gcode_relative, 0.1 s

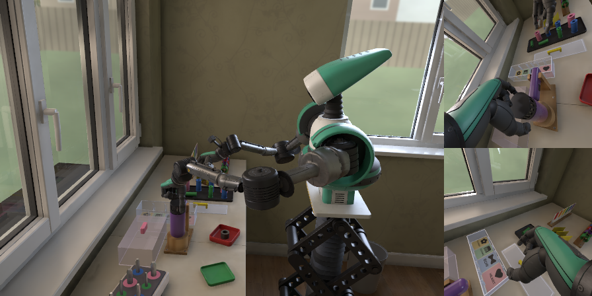R 539 -183 953, 39 32 -86, 64 -77 1, 36, tips 15 11 124, 15 82 125, 6 43 74, -10 40 66, -21 39 59. L 566 98 942, 0 1 -100, -62 79 1, 46, tips 15 -5 124, 15 -88 125, 6 -44 74, -10 -40 66, -21 -39 59. Base. Camera 274 1236 1563, 11 -94 -32, -99 -13 4

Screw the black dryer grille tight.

T1 G91 G1 X0.0 Y0.0 Z0.0 A0.0 B0.0 C0.0 S36.7
T2 G91 G1 X-0.9 Y0.0 Z-0.2 A0.0 B0.2 C8.8 S45.5
